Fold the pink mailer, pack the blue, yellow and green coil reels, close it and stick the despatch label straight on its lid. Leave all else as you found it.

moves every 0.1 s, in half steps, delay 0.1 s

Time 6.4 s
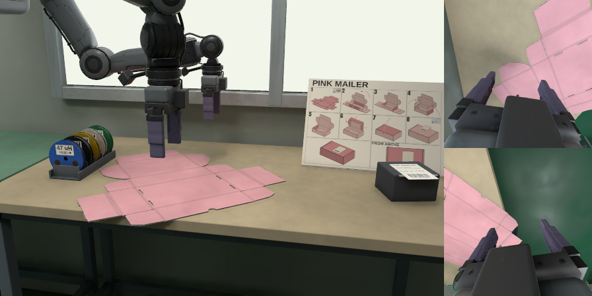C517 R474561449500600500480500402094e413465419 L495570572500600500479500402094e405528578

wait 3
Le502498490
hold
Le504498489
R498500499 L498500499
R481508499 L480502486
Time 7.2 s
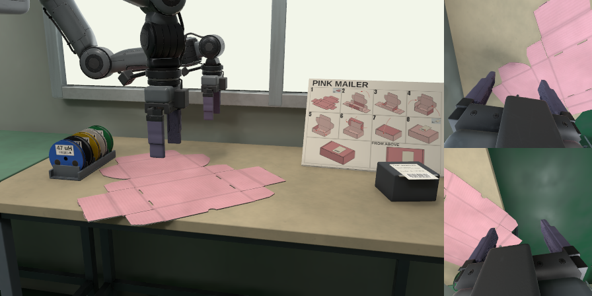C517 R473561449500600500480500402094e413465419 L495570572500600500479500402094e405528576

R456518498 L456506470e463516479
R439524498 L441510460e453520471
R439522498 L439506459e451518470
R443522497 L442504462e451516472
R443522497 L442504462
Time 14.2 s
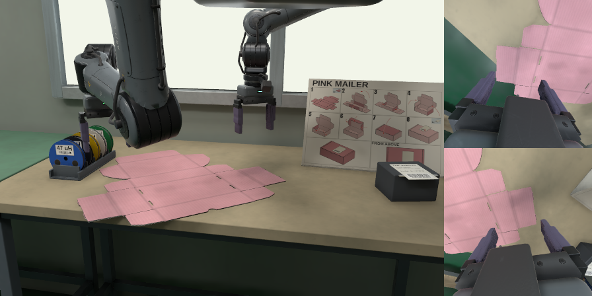C517 R526573539500600500590500543094e592473532 L431573494500600500590500543094e471536417

hold
R500502500 L500502500
R500510500e500510500 L500510500e500512500
R500524500e500524500 L500524500e500524500
R500530500e500530500 L500530500e502530501
R500522500e500522500 L500522500e502524501
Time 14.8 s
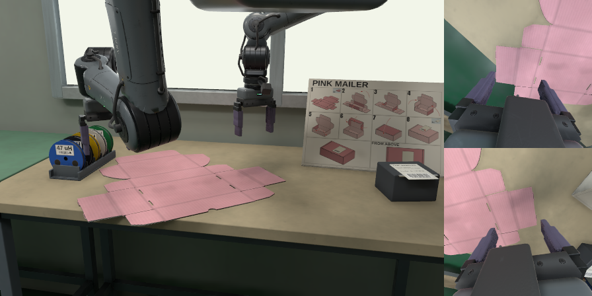C517 R526577539500600500590500543094e591477532 L431577494500600500591500543094e470540417

hold
hold
hold
hold
hold
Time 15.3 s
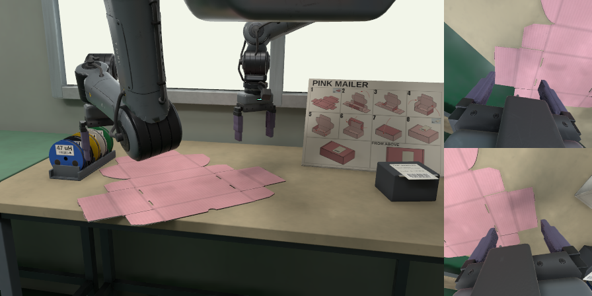C517 R526579539500600500590500543094e592478532 L431579494500600500591500543094e471542417

R513518473500498500476 L488518515507498503477
R525538447500498500460 L474534528512498507460
R531546437500498500460 L469542531514498508460
R530544439500496500460 L470540533516496508460
R530544439500496500460 L471540536517496507500
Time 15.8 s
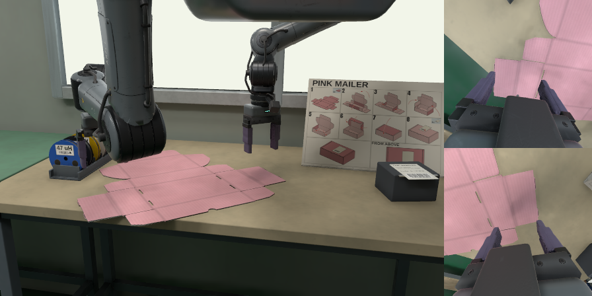C517 R532588527500600500589500545063e597484529 L425587501494599510589501545080e462542414

R530544439500498500460 L472542534517498507460
R528548444500498500460e516524487 L472546534516498508460
R523552453500498500460e509524488 L473552530514498508460
R513558471499498502469e500526489 L481558521509498504460
R507560488 L490562509506498502460
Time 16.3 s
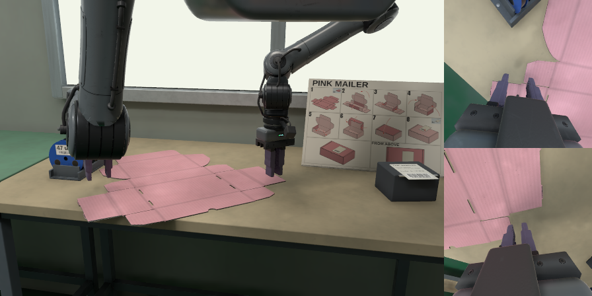C517 R539600514500600500589500546010e600490526 L418599508488597521589501546033e451541411

R503544497 L497546503
R501524498 L500524500
R499514502 L502514501
R499514502 L502514501
hold
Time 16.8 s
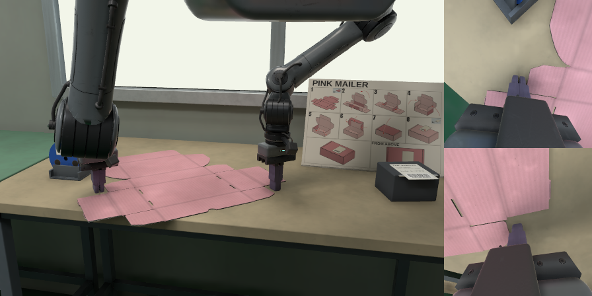C517 R539609513500600500588500547000e599495524 L418608509488597523588500547000e447540411

hold
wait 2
Le485498501
Le466492500
Le452486503
Le445480504
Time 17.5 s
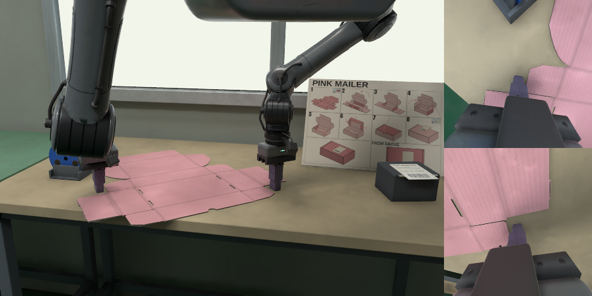C517 R539609513500600500588500547000e599495524 L418608509488597523588500547000e444540411

L498510499e441478507
Le441474509
Le442470512
Le441468514
L497510501502502501500e442466516
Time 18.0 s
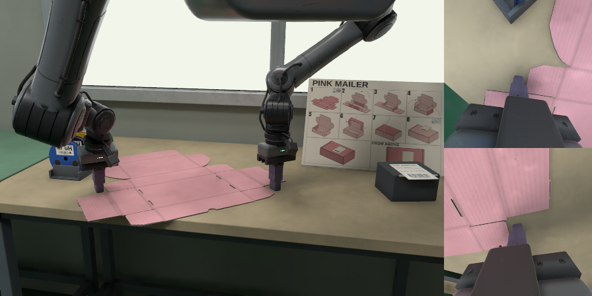C517 R539609513500600500588500547000e599495524 L418608509488597522588500547000e426532414

Le446462518
Le451460522
Le455460523
Le458458526
L499510502e461456528
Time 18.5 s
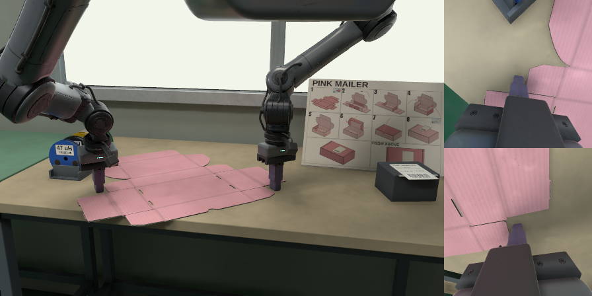C517 R539609513500600500588500547000e599495524 L418608509488597522589500546000e413521420

Le468458528
R500510500500500500500 L497510501
hold
hold
R499504502 L499504502
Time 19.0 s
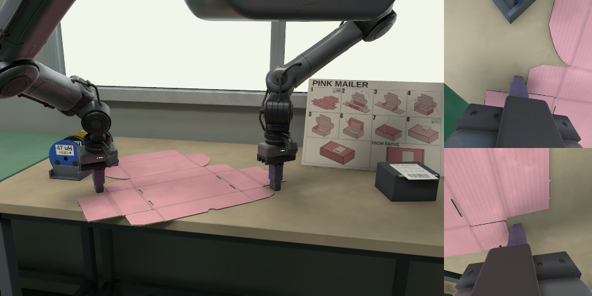C517 R539609513500600500588500547000e598495524 L418608509488597522589500546000e408515423

R497500503 L502500501
R490498505 L509498499
R483498506 L517498496
R481500505 L517500494e498498499
R483500504 L517500494
R493500497500502500500 L514500497
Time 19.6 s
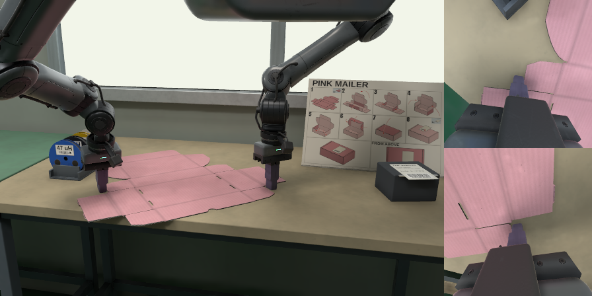C517 R536608514500600500588500547000e595495525 L421608508488597523589500546000e408516423

R504500489 L512502496500502500500
R515502478500504500500 L516502493500504500500
R519502473500506500500 L520502493498506499500
R516500476 L517502494
R511500483500502500500 L511502498500504500500
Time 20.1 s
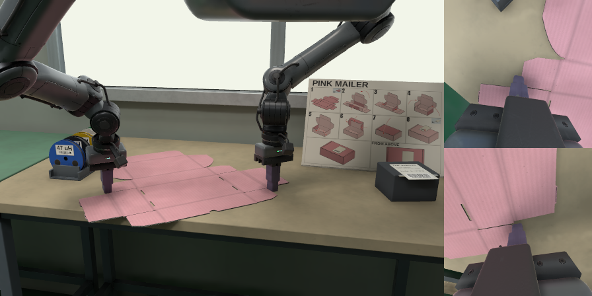C517 R538608510500600500590500544000e598496524 L425607507488597523590500544000e408516422

R505502491500502500500 L507502498
hold
hold
hold
B499502497
B496509488
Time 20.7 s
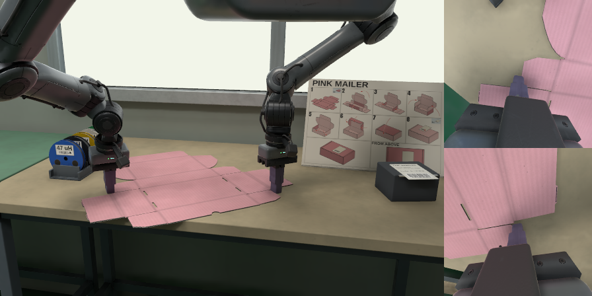C517 R539608508500600500590500543000e599496523 L426607506489597523591500542000e408516422

B492518476
B488528463
B485537452
B482544442
R497500497 B480549435
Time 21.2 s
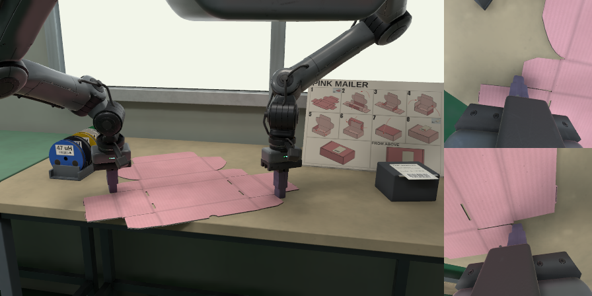C517 R541608497500600500594500533000e602496506 L428607508491597524595500533000e402516425

B478554430
B478557426
B478557425
B478556426
R501500503 B479553430
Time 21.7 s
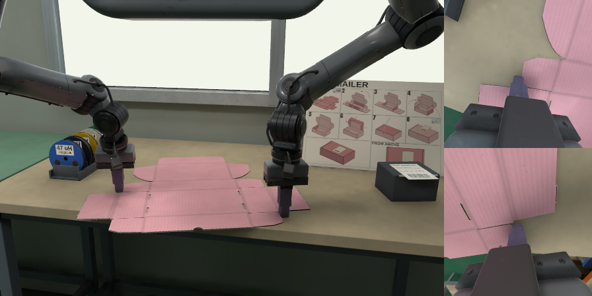C517 R538608465500600500600500504000e598496451 L433607509498597526600501503000e383516439

B481549435
B483543443
B485536452
B488527464
B492518476
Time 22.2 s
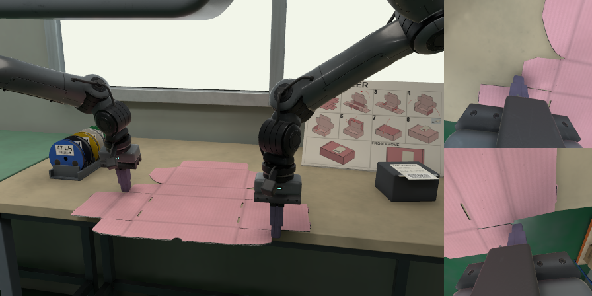C517 R531608445500600500599500483000e589496423 L437607509504597526599501483000e375516450

B496508488
hold
hold
hold
hold
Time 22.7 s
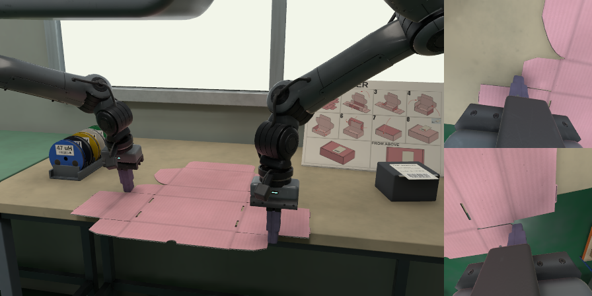C517 R529608441500600500598500479000e586496416 L439607509505597525598501478000e373516453

R503482493 L495482507500500500500
R504466489500500500510 L492464510
R502460501500500500508 L492444499501504498500
R488464521500500500530 L490438477501512496500
R465480553 L485462460505530491500
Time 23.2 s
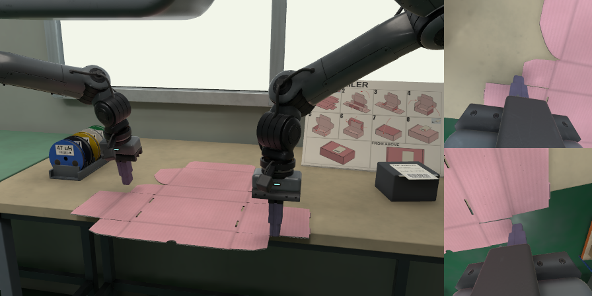C517 R529601441500600500598500479000e588493416 L438598508507596526597500476000e368513452

R445498582498498499540 L483492449510546485500
R434504599500498500540e423510577 L478508440512558481500
R434504603500500500540e417506575 L479510434512566479500
R440504599500500500539e415506566 L482510431515568478500
R444508588500498500527 L481510428516568476500
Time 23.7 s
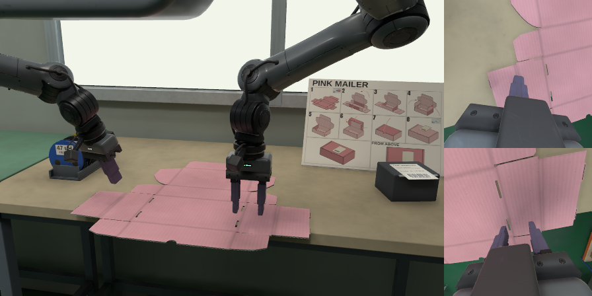C517 R515600461500600500598500479053e572495431 L434596495530592525577492437000e349507442

R464520555 L477510427513568477500
R484532524 L477510427513568477500
R498530506 L480510426516568476500
R500520500 L478510425515566478500
R500514500 L474510423512566479500
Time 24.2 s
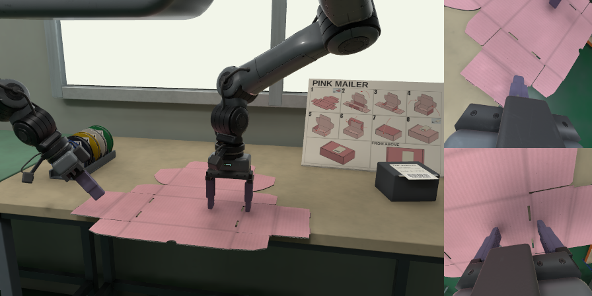C517 R507606474500600499598500480080e558498438 L428599474560579507522492403000e338498433

R503512499 L474508428512562479500
R501512496 L484506457508538486500
R502516494
L501500498
hold
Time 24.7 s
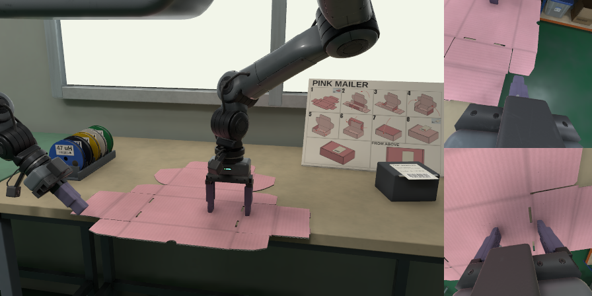C517 R507608474500600500598500480079e558499438 L424601461570570487480501402000e337497433

hold
hold
L504548495e522526511
L509590488500502500500
L523578485
L528544487
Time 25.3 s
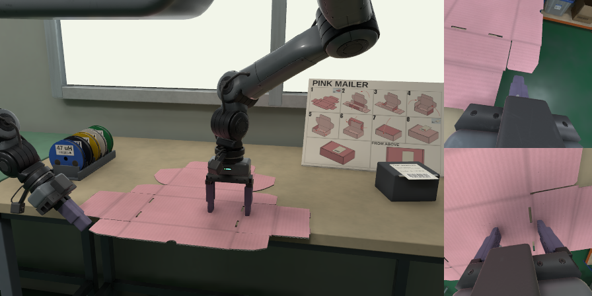C517 R507608474500600500598500480079e558500438 L426614459570570485479500402000e343505435

L534508490
L537480488
L527452491
L523432496
L526430495499500502500
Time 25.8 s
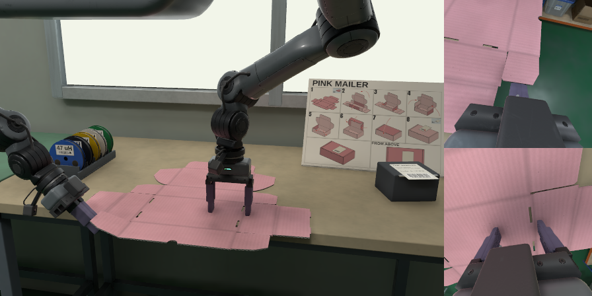C517 R507608474500600500598500480079e558499438 L434609457569571486480501402000e344506435

L533436491500500504500
L546450488503500510500
L555466485502500516500
L564486484504500523500
L566502485506500530500
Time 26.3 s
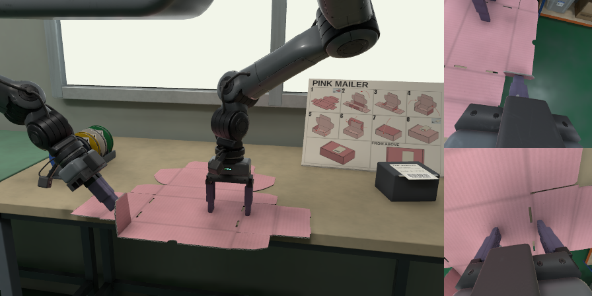C517 R507608474500600500598500480079e558499438 L446595455562577487480500402000e342502437

L560520485507500533500
L548532486509500533500e580544542
L537540488508500535500
L527542491507500533500
L515532495505500521500
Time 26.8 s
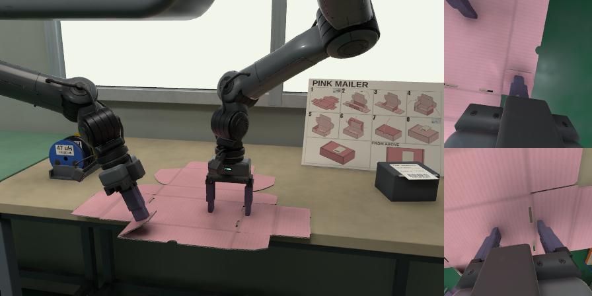C517 R507608474500600500598500480079e558500438 L460603452535593493480501402000e361514447

L508520501502500511527
L513508527504500519500
L527498553506500528540
L538492573507500531540
L539492571507500531540
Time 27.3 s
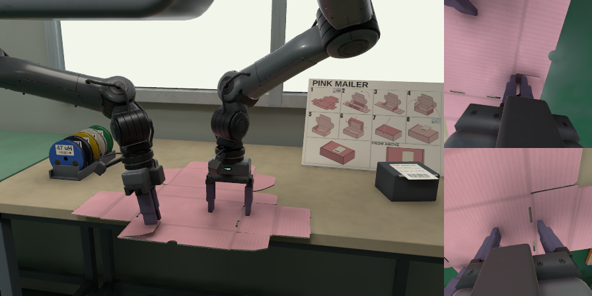C517 R507608475500600500598500480079e558500438 L466605461512599498479500402026e385518456

L536498561506500524540
L535506552503500514539
L521512529
L505514508
L496514499
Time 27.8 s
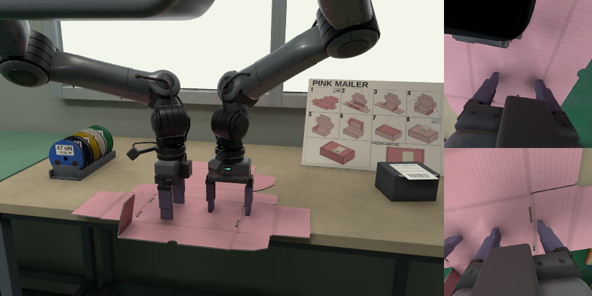C517 R507608475500600500598500480079e558500438 L473607472500600500479500402080e403516461

R501508492 L497514497
R501470492 L496514494
R507430494501500503478e536462501 L494516493
R540436513505502521500 L494518493
R573470522506500539460 L494518493502500501500
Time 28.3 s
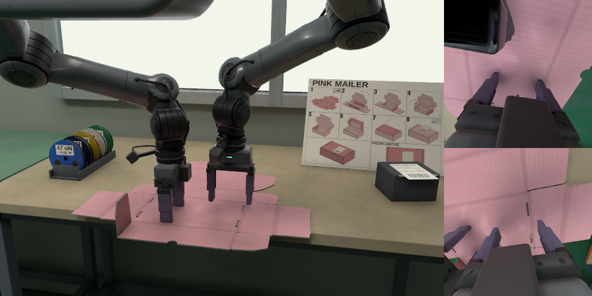C517 R508598475497600501598503480080e562496438 L472608472501600500479500402080e403517461

R592486523509500549460 L494518493506500500500
R589486526512500552460 L496516494511500498500
R590484528513500550463 L496516494513500499500
R585486529514500548468 L496516494514500497500
R571498532518500541500e520504471 L496516494514500497500
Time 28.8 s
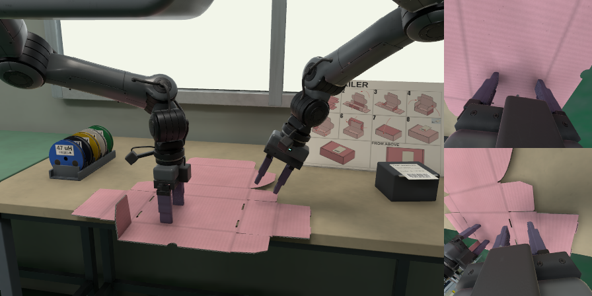C517 R531594482454589509587546482033e586492419 L472608472501600507479507402080e401517460

R553514534522498532474e501516487 L495516496514500497500
R536524535523498524500 L495516496512500496500
R523534528521500519500 L495516496514500497500
R511544517513500511500 L495516496514500497500
R497548507 L495516496511500498500
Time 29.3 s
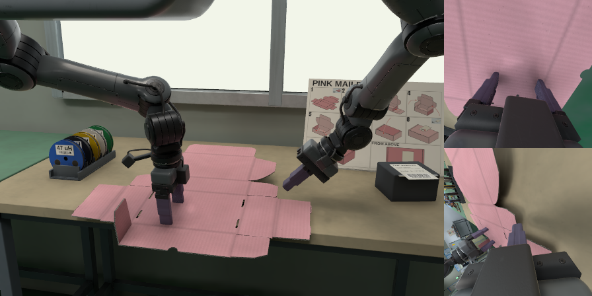C517 R543601492433570523572570495000e584499417 L472607472504598519480519404080e396518459

R467532509 L495518496509500499500
R445514509 L495518496504500500500
R459504506 L495520496493500502500
L495522496486500503500
R487500499502500501500 L495522496483500504500
